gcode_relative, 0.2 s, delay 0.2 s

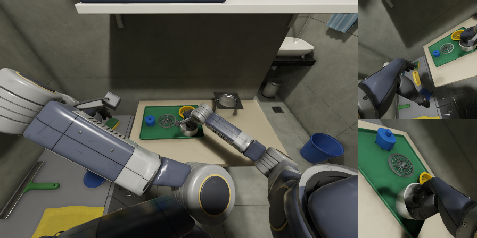R 588 -183 42, 2 -10 -99, 99 17 0, 27, tips 15 18 124, 15 75 126, 6 43 75, -10 40 66, -22 39 60. L 405 142 328, 0 0 -100, -100 0 0, 96, tips 15 12 123, 21 -106 124, 4 -106 125, -13 -107 122, -28 -104 102. Base. Camera 110 -19 659, 65 -14 -75, -22 -98 0

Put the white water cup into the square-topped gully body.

T1 G91 G1 X0.0 Y0.0 Z0.0 A0.0 B0.0 C0.0 S12.6
T1 M100 (thumb) 0.1 5.2 -0.2
T1 M100 (index) 0.2 -5.9 0.1
